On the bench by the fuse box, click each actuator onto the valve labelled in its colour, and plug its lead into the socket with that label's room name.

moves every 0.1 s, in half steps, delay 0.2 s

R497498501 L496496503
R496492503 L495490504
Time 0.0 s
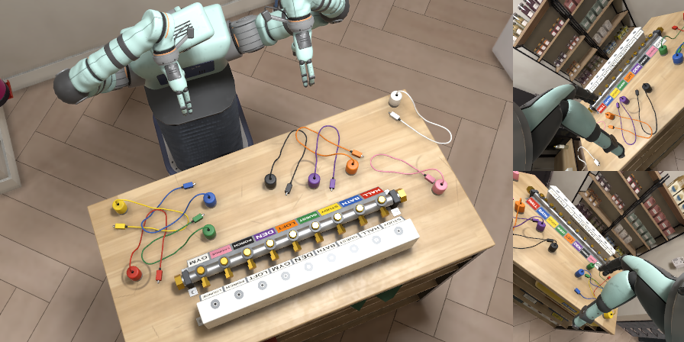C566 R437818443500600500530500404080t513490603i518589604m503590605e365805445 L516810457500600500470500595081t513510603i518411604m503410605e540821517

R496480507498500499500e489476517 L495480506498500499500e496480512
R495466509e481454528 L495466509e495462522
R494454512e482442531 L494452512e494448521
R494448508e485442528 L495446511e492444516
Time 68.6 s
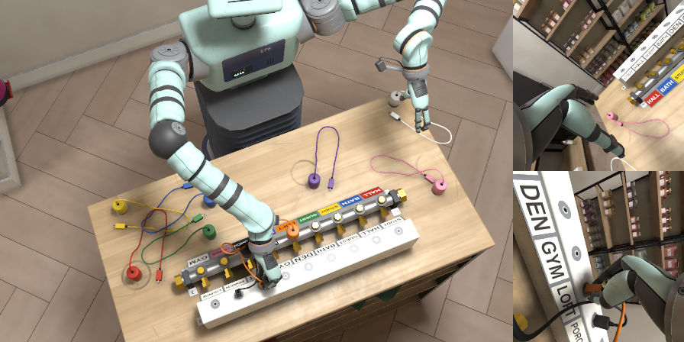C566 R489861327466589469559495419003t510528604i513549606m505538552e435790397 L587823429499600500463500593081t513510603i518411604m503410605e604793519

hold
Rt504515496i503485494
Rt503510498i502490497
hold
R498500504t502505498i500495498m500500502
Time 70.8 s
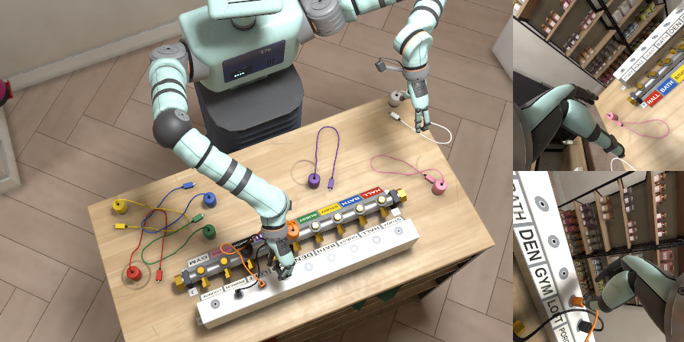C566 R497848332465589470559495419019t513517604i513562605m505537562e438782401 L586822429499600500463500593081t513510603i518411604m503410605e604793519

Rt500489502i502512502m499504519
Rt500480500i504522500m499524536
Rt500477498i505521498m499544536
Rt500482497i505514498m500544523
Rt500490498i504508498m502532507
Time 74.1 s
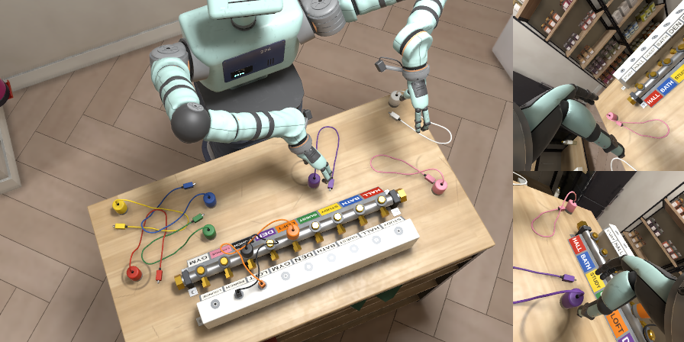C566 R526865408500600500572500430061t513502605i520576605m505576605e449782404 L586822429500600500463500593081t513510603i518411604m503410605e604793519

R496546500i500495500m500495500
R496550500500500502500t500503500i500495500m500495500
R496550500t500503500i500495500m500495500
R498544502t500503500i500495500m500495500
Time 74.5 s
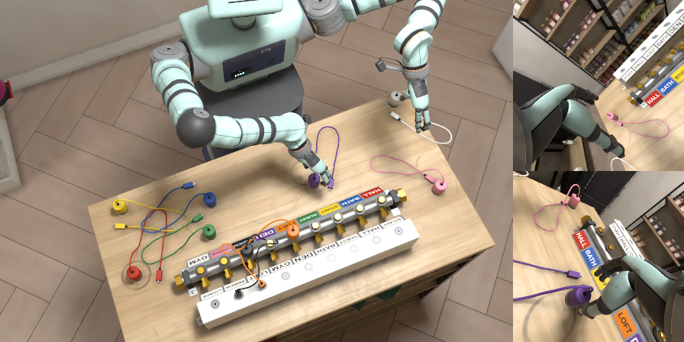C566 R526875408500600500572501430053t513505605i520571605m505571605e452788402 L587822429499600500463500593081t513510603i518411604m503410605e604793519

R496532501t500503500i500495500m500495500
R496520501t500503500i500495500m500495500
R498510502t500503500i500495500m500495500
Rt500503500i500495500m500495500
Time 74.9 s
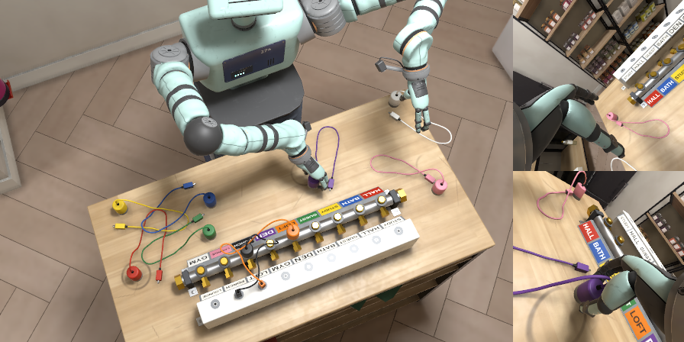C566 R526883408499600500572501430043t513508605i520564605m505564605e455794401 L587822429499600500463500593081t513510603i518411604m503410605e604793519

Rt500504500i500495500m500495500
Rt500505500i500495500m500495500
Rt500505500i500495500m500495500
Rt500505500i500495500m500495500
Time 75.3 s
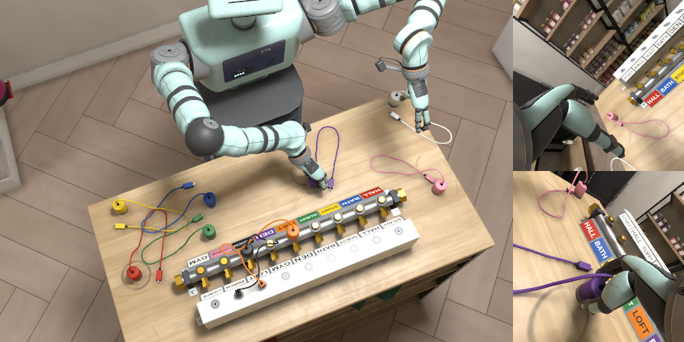C566 R526884408499600500572501430033t513512605i520558605m505558605e455794401 L587822429499600500463500593081t513510603i518411604m503410605e604793519

Rt500502500i500499500m500499500
Rt500513498i500496499m500496498
Rt501524494i499491497m500491496
Rt502530490i498487495m499487494
Rt503528491m499486494
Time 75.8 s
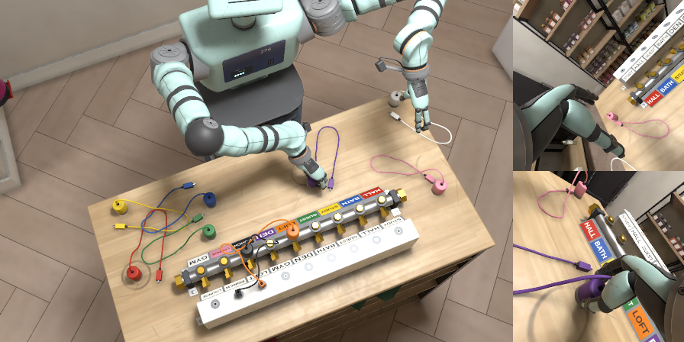C566 R526884408499600500572501430029t513514605i520556606m505557605e455794401 L587822429499600500463500593081t513510603i518411604m503410605e604793519

Rt503529491i498485495m499484494
R496492501
R496474500
R496454500
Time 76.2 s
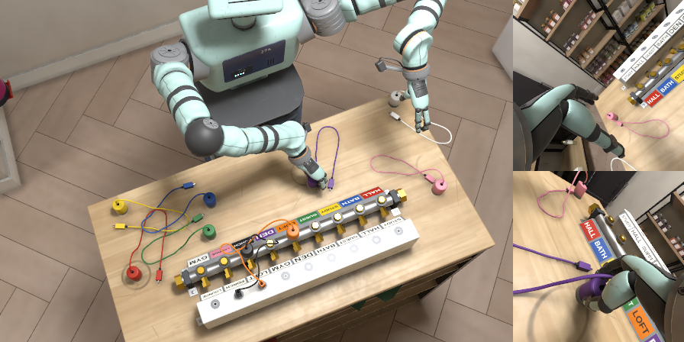C566 R526884408499600500572501430027t513516604i520556605m504556605e455794401 L587822429499600500463500593081t513510603i518411604m503410605e604793519

R490434497500502500500
R485418492
R474412483500504500500
R463416473500506500500
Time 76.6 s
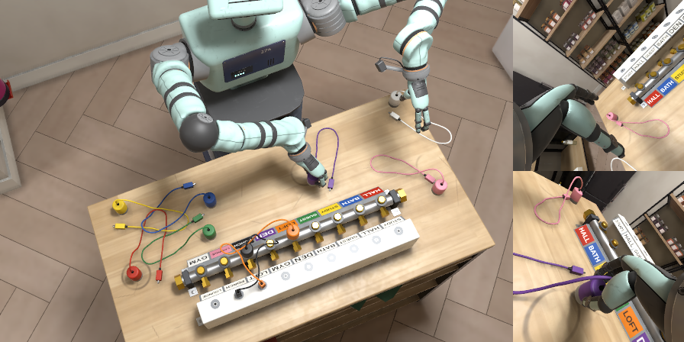C566 R525873407499600500571501430027t513516605i521555605m504556605e449784403 L587822429499600500463500593081t513510603i518411604m503410605e604793519

R452426462500506502500
R445436453500506502500
R443444442500506500500
R442452434500506500500
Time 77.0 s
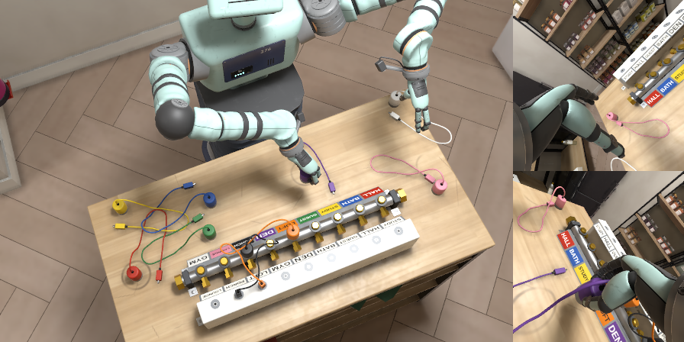C566 R517856400499600500568501427027t513516605i521555605m504556605e434775405 L586822429499600500463500593081t513510603i518411604m503410605e604793519

R442460428500508500500
R445466423500508500500
R449474421500506502500
R454486420500506502500
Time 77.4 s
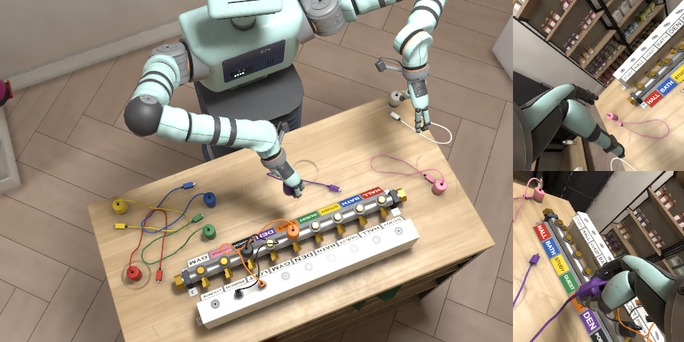C566 R505846385500600501565501424027t513516605i521555605m504556605e419774405 L586822429499600500463500593081t513510603i518411604m503410605e604793519

R459506422500506500500
R467528427498506500500e492524485
R477546439498506500500
R488558454
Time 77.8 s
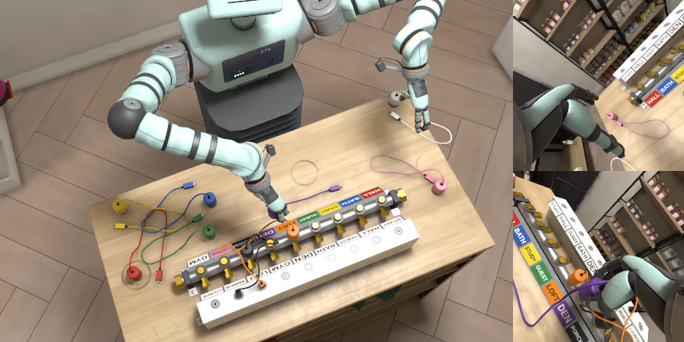C566 R496845370499600501562502421027t513516605i521555605m504556605e413777404 L586822429499600500463500593081t513510603i518411604m503410605e604793519

R496554469
R500542482
R499522494t501529490i497485495m501485493
R498506500
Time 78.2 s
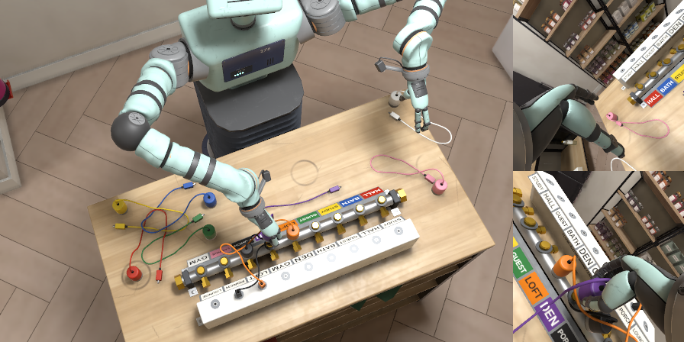C566 R493857358499600501560501420027t513516605i521555605m504556605e414784400 L586822429499600500463500593081t513510603i518411604m503410605e604792519

hold
hold
hold
hold
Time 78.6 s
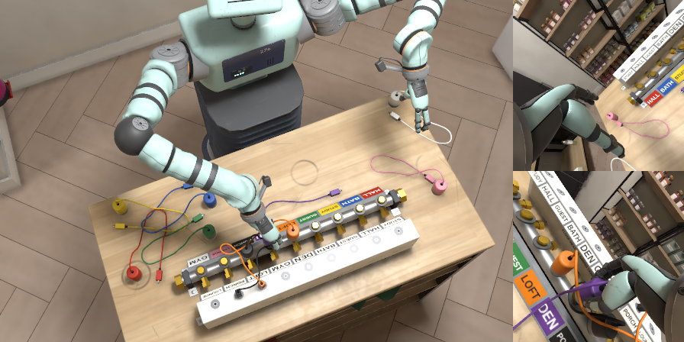C566 R494860357499600501560501420027t512515604i520555605m506556605e415786399 L586822429500600500463500593081t513510603i518411604m503410605e604792520

R500510502498500500500
R502522500496500501500
R502522500t503531490i498485495m499484494
R500516502
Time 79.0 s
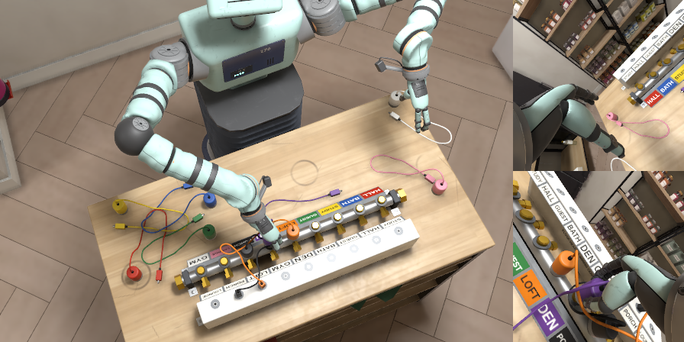C566 R494861357499600500560501420027t512515604i520555605m506556605e416786398 L586822429500600500463500593081t513510603i518411604m503410605e604792519

R498514504
R498512504
R498510502
R498510502
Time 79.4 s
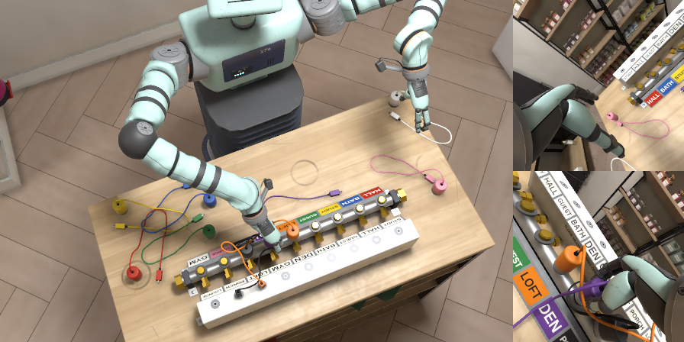C566 R494866357498600499560500420027t512515604i520555605m506556606e417789397 L586822429499600500463500593081t513510603i518411604m503410605e604792519

R498512502
R498516502500500500500
R498520500
R496522500
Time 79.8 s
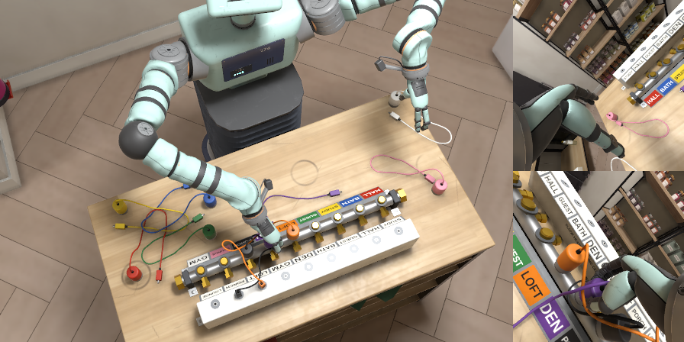C566 R494867357499600498559499420027t511515604i520554605m506556606e418790397 L586822429500600500463500593081t513510603i518411604m503410605e604792519

R496522500
hold
hold
R496508501
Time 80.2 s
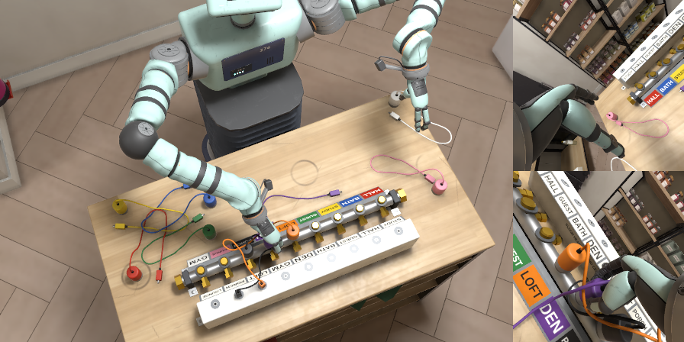C566 R494867357499600498560499420027t511515604i520554605m506556605e418790396 L586822429500600500463500593081t513510603i518411604m503410605e604792519

R496498501
R498496502
R498494502
R498492504
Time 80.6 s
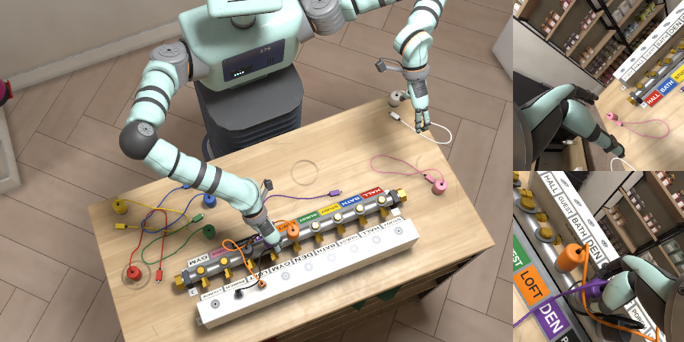C566 R494867357498600499559500420027t511515604i520554605m506555605e417789397 L587823429499600500463500593081t513510603i518411604m503410605e604792519

hold
R498494502
hold
Rt504532491i498485495
R498496502t503523495i499493498m499491496
